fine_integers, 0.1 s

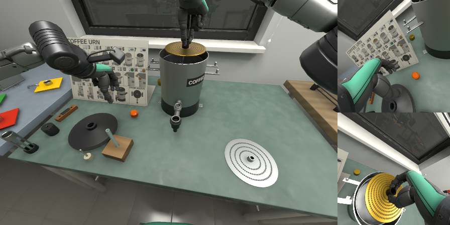R 690 -40 1036, 1 -2 -100, 92 -38 2, 17, tips 15 30 124, 24 63 125, 6 62 125, -10 43 56, -22 42 51. L 554 223 902, 3 2 -100, -99 -12 -3, 54, tips 15 -12 124, 24 -81 125, 6 -81 125, -10 -40 66, -21 -39 60. Base. Head 2 30. Camera 209 4 1169, 69 3 -72, 3 -100 -1
68957,-4005,103578,25944,17336,-22,1733,1518,3043,12400,2413,6325,12480,648,6228,12489,-1039,4279,5578,-2202,4216,5075,55427,22304,90205,-23259,20615,-151,5367,1488,-1234,12411,2404,-8064,12533,599,-8139,12520,-1016,-3994,6609,-2113,-3875,5974,0,0,0,356,5306

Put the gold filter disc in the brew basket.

69020,-3571,103109,25933,17353,51,238,1624,4577,11910,2267,5561,12266,608,5523,12218,-1013,4243,5597,-2139,4142,5096,55410,22239,90239,-23256,20616,-153,5378,1493,-1231,12412,2402,-8082,12534,595,-8145,12516,-1022,-4000,6605,-2117,-3923,5942,8,10,-2,356,5306
